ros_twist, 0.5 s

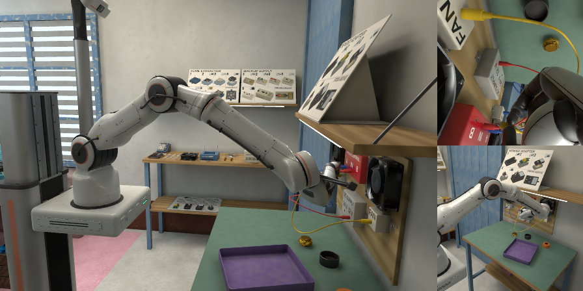R 852 34 1049, 55 80 26, -7 35 -93, 0, tips 24 53 155, 26 78 157, 9 64 90, -15 61 80, -31 59 73. Base. Camera 606 -910 1297, -13 98 -18, 99 14 1

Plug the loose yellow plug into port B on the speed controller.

twist: {linear: {x: 0.038, y: 0.004, z: 0.001}, angular: {x: -0.02, y: -0.11, z: -0.04}}
gripper: {position: 0.000}
thumb: {thumb_x: 0.000, thumb_y: 0.000, thumb_z: 0.000}
index: {index_x: 0.000, index_y: 0.000, index_z: 0.000}
middle: {middle_x: 0.000, middle_y: 0.000, middle_z: 0.000}
ring: {ring_x: 0.000, ring_y: 0.000, ring_z: 0.000}
little: {little_x: 0.000, little_y: 0.000, little_z: 0.000}
cmd_vel: {linear: {x: 0.000, y: 0.000}, angular: {z: 0.000}}
